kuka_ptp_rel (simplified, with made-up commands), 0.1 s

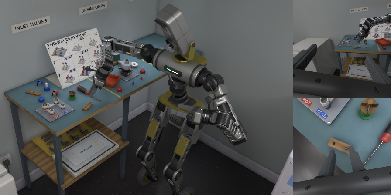R joints 48 82 -51 132 -121 88 87, 384 -364 91, 37 -24 -90, -62 -78 -5, 30. L joints 17 48 19 115 -55 75 -59, 388 229 304, 28 -96 -7, -91 -25 -34, 110. Torso joints 424. Base. Camera 1413 819 1154, -66 -50 -57, -64 76 8

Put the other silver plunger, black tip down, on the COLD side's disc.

R: PTP_REL {A1 -1.63, A2 0.10, A3 -1.29, A4 -0.88, A5 -2.24, A6 -2.60, A7 -1.82}
L: PTP_REL {A1 -0.07, A2 0.00, A3 0.10, A4 0.08, A5 0.02, A6 0.00, A7 0.03}
